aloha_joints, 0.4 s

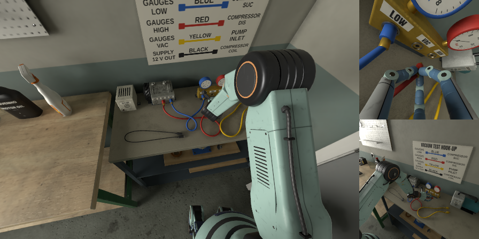R joints -11 41 110 46 -40 40, 631 17 50, 78 -30 -55, -6 -91 41, 7, tips 0 -12 147, 7 4 144, -12 9 147. Torso joints 278. Base. Camera 45 214 667, 58 3 -82, 6 -100 0
[-0.196, 0.708, 1.912, 0.802, -0.696, 0.699, 0.05, 0.000, -0.012, 0.147, 0.007, 0.004, 0.144, -0.012, 0.009, 0.147, 0.278, 0.000, 0.000, 0.000]

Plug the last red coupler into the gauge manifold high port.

[-0.200, 0.693, 1.922, 0.813, -0.694, 0.689, 0.00, 0.000, -0.005, 0.144, 0.003, 0.002, 0.142, -0.004, 0.001, 0.142, 0.278, 0.000, 0.000, 0.000]
